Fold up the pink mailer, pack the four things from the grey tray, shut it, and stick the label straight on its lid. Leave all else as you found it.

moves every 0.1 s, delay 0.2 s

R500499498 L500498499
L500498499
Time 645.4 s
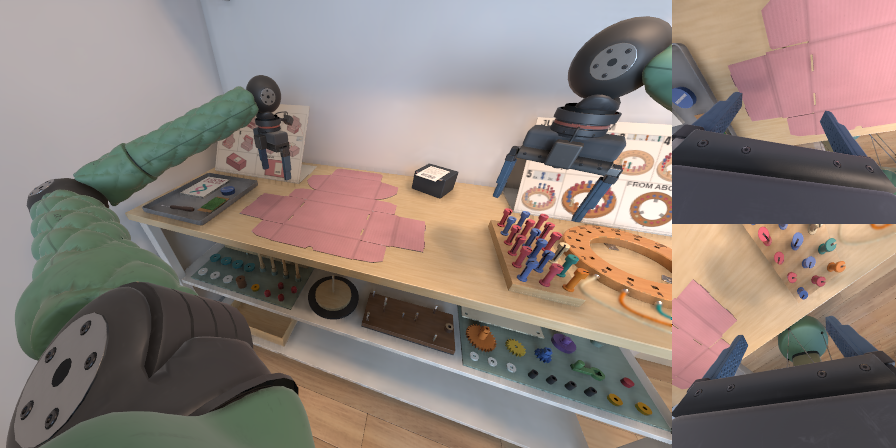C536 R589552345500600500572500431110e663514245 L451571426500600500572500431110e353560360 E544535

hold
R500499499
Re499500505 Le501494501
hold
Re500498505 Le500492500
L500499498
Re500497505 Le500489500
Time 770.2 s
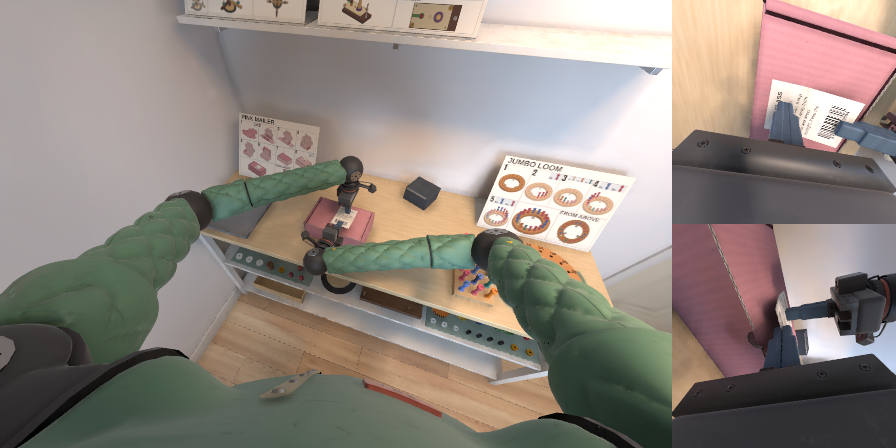C551 R503673399536522591509402520000e602622333 L510676416500600500462500407000e399612357 E508550

R497494488
R494493477499500500507
R497489466497500501500e503504496
R506485465496500502519e514500495 L501501499
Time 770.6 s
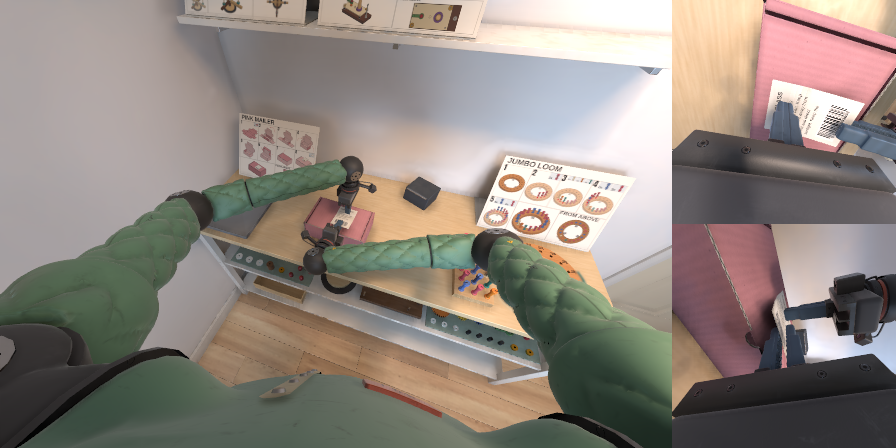C551 R503672398537522590509402520008e602622333 L510676416500600500462500407000e399612357 E508550

R520482466493500503500e528496491 L501494499e503497503
R530480466491500504513e537493487 L500488496500501500518
R534477467490500504500e541491484 L495486484501500499500
R532478468490500504500e539491483 L489492471502500499528
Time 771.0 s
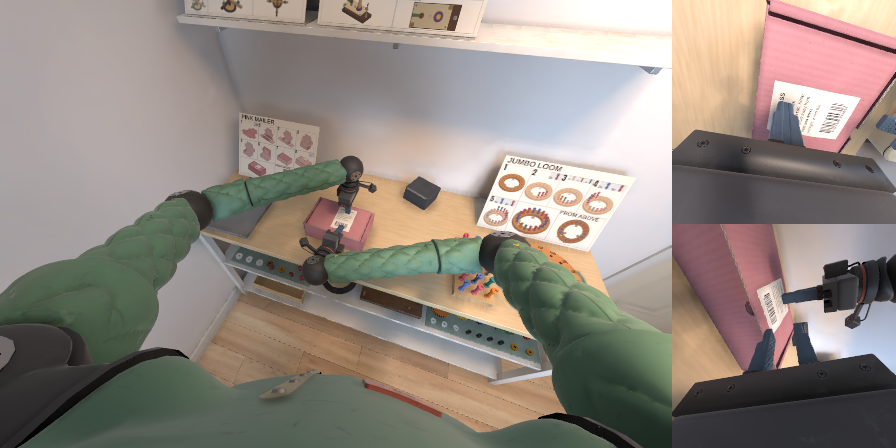C551 R505666385535529589511404527027e607623331 L510675416500600500462500407000e399611357 E508550

R520485478 L486499467503500499500
R508493491498501501500 L488505471
L493508484
R500500501 L498508495500500500500
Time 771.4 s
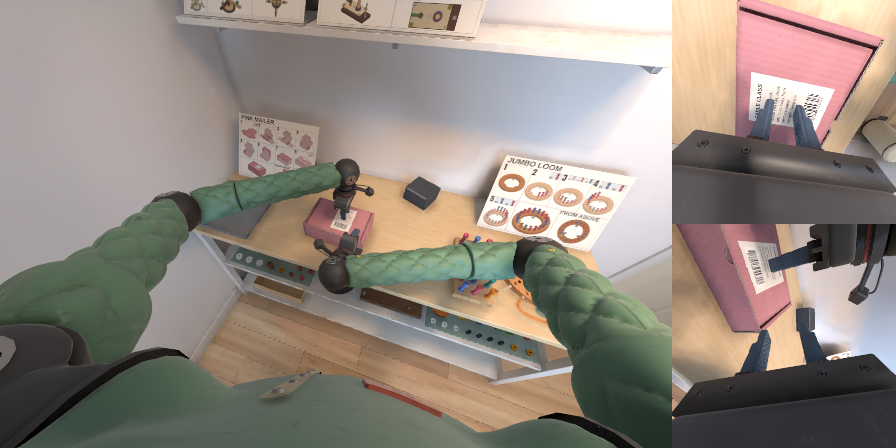C551 R516659373533542585516409538040e621620325 L506672407501600503462503408028e390611354 E508550

L501508500
L502506499
L501503498
hold
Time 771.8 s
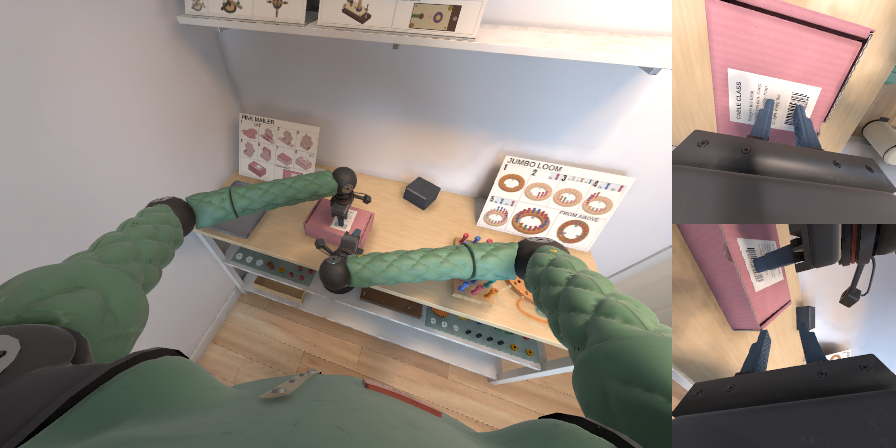C551 R516659373534542584516409539040e622620324 L505676403502600503462504408028e388613352 E508550

hold
hold
hold
hold
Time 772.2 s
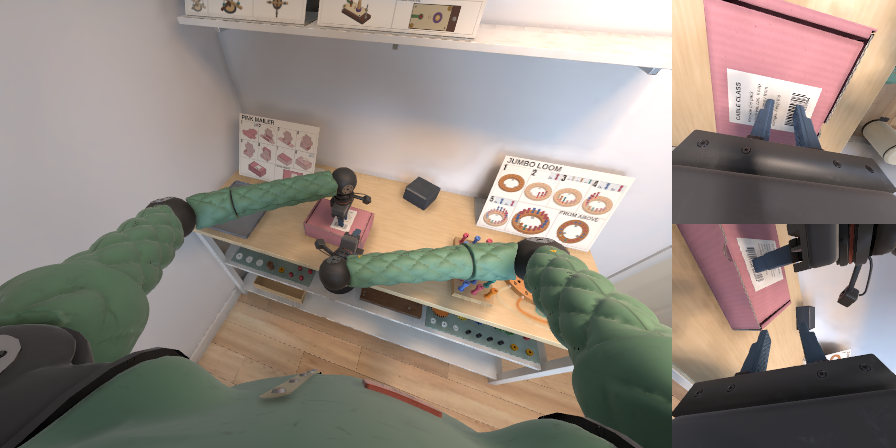C551 R516659373534542584516409539040e622620325 L504676403501600503462504408028e388613352 E508550

R501498499
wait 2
R501499499
hold
L501500498
L500486498499500500500
L497470499498500501503
L481463501498499501500
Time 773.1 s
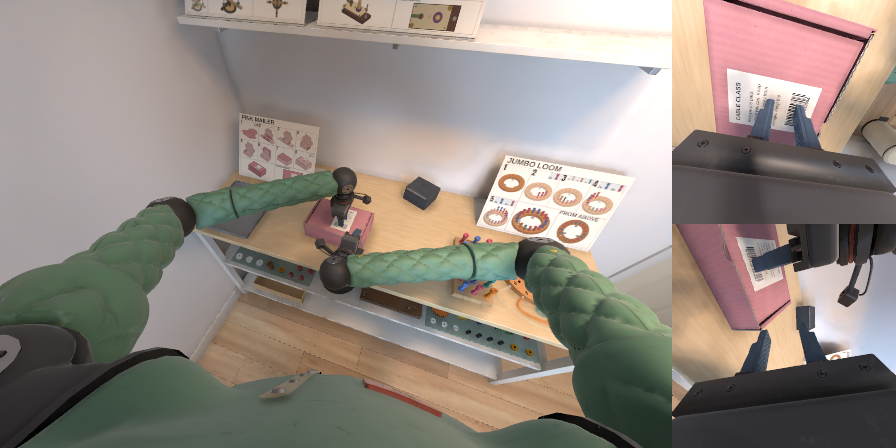C551 R516659373534542584516409539040e622620325 L504676403501600503462503408028e388613352 E508550

L463469502499498501506
L450475504499497500500
L446478504499497500503
L444480505500497500500
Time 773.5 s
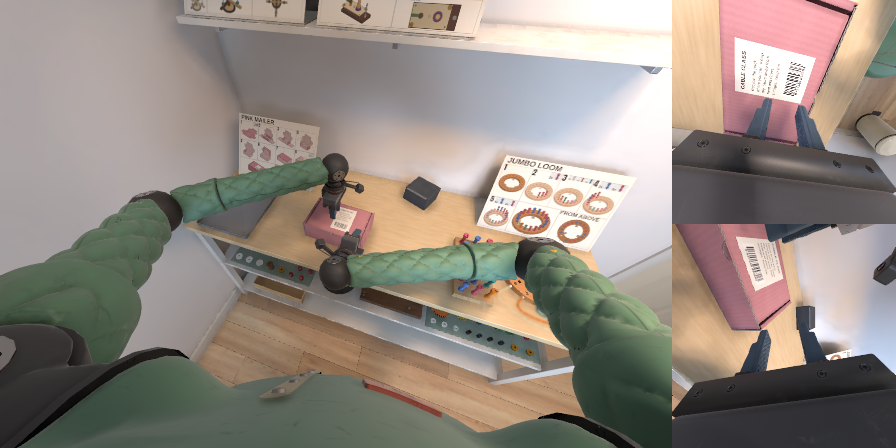C551 R516659373534542584516409539040e621620324 L494663404500600501464501407034e381608352 E508550

L445480505500497500503e462481484
L447481504500497500500e464479484
L451481504500497500500e469482484
L469488502
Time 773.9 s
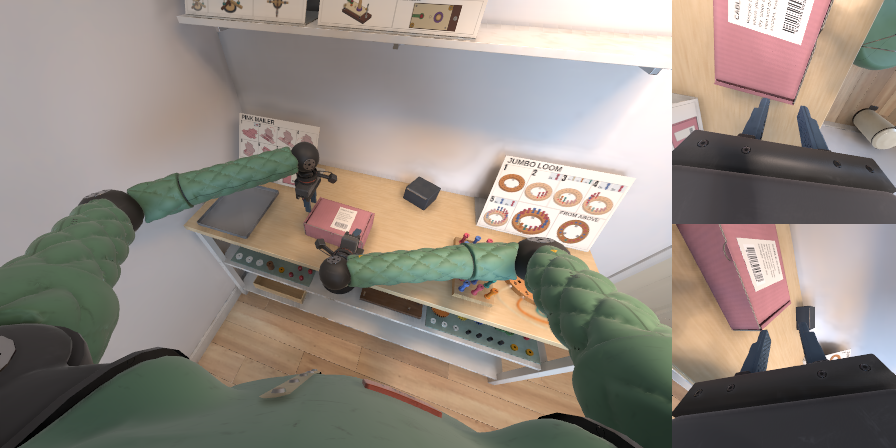C551 R517659373534542584516409539040e622620324 L472655406501600501468501405040e364600344 E508550

L488494500
hold
hold
L501499499
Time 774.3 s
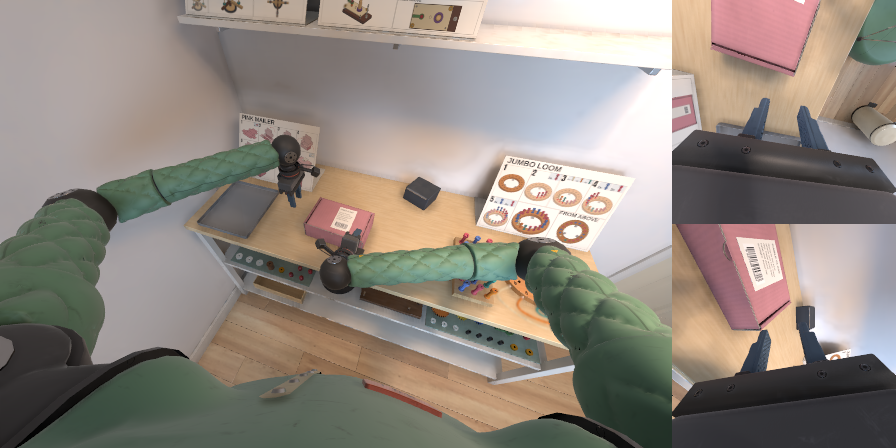C551 R517659373534542584516409539040e623620325 L461651407501600501470501405040e354595339 E508550

hold
hold
hold
hold
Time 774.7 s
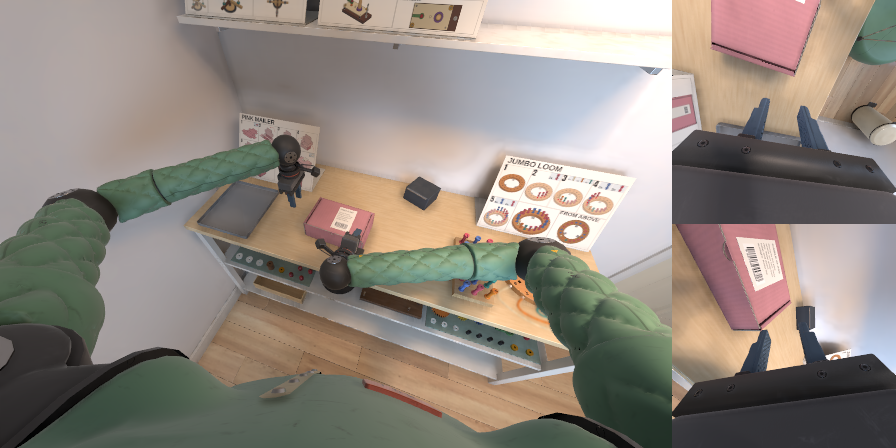C551 R517659373534542584516409539040e622620324 L461652407501600500470501405040e354595339 E508550

hold
hold
hold
hold
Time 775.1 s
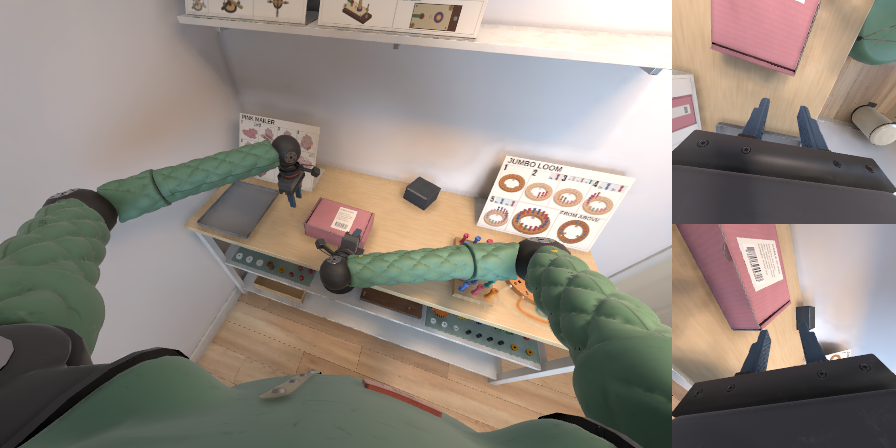C551 R517659373534542584516409539040e623620324 L461652407501600500470501405040e354595339 E508550

hold
hold
hold
hold
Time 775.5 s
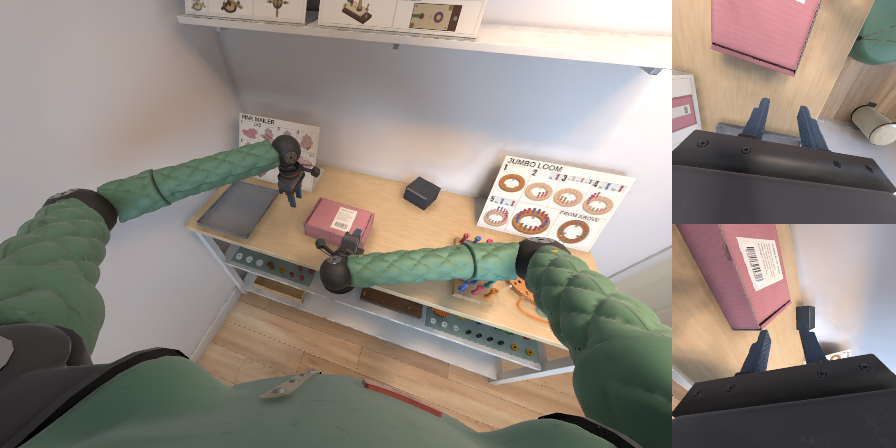C551 R517659373534542584516409539040e623620324 L461652407501600500470501405040e354595339 E508550

done
